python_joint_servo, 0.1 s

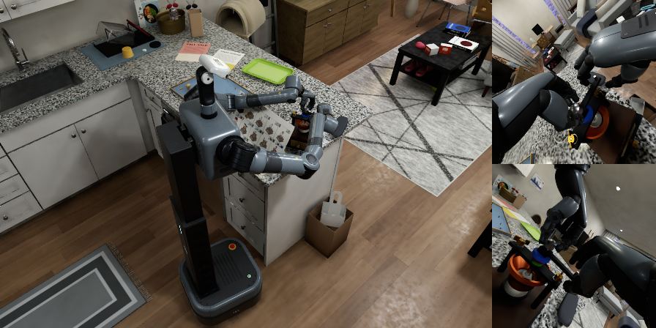R joints 60 26 -58 72 90 -19 -28, 710 110 211, 29 49 -82, 42 71 57, 36, tips 17 20 123, 26 73 125, 6 73 124, -13 40 67. L joints 39 33 -31 97 21 -87 50, 666 177 227, -1 1 -100, -99 -17 1, 27, tips 17 -25 124, 25 -68 124, 6 -69 124, -13 -40 67. Torso joints 841. Base. Camera -353 -1154 1494, 31 63 -71, 89 -46 -2
right.servo_j([1.042, 0.461, -1.020, 1.251, 1.563, -0.325, -0.481])
right.gripper.move(0.036)
right.move_thumb(0.017, 0.020, 0.123)
right.move_index(0.026, 0.073, 0.125)
right.move_middle(0.006, 0.073, 0.124)
right.move_ring(-0.013, 0.040, 0.067)
left.servo_j([0.681, 0.570, -0.548, 1.690, 0.371, -1.516, 0.864])
left.gripper.move(0.027)
left.move_thumb(0.017, -0.025, 0.124)
left.move_index(0.025, -0.068, 0.124)
left.move_middle(0.006, -0.069, 0.124)
left.move_ring(-0.013, -0.040, 0.067)
torso.move(0.841)
base.move(0.000, 0.000, 0.000)

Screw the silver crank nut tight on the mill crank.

right.servo_j([1.041, 0.461, -1.019, 1.249, 1.565, -0.326, -0.484])
right.gripper.move(0.035)
right.move_thumb(0.017, 0.022, 0.123)
right.move_index(0.026, 0.071, 0.125)
right.move_middle(0.006, 0.072, 0.124)
right.move_ring(-0.013, 0.040, 0.066)
